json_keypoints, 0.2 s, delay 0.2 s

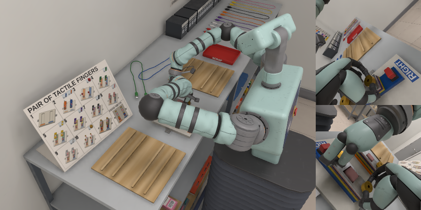R 474 -47 905, 0 -1 -100, -9 100 -1, 9, tips 12 24 90, 15 53 91, 5 37 56. L 391 -48 904, 0 1 -100, -14 99 1, 8, tips 17 -25 91, 17 -54 92, 6 -36 56. Base. Camera 11 926 1847, 36 -64 -68, -87 -50 1
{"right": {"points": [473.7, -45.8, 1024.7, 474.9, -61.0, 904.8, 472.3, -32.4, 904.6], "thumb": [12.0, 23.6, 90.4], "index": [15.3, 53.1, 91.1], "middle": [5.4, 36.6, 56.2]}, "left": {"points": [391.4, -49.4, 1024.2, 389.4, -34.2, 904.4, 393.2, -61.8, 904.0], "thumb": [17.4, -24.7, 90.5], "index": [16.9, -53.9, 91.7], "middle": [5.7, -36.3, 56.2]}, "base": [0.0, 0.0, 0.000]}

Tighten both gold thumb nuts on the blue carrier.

{"right": {"points": [473.8, -46.5, 1025.0, 470.9, -56.4, 905.0, 476.4, -37.2, 905.0], "thumb": [16.5, 35.8, 84.8], "index": [17.3, 40.9, 84.6], "middle": [5.4, 37.1, 53.5]}, "left": {"points": [392.9, -50.0, 1024.7, 394.9, -40.0, 904.8, 390.1, -59.4, 904.7], "thumb": [16.0, -41.5, 81.6], "index": [18.2, -37.4, 82.1], "middle": [5.7, -36.8, 53.6]}, "base": [0.0, 0.2, 0.000]}
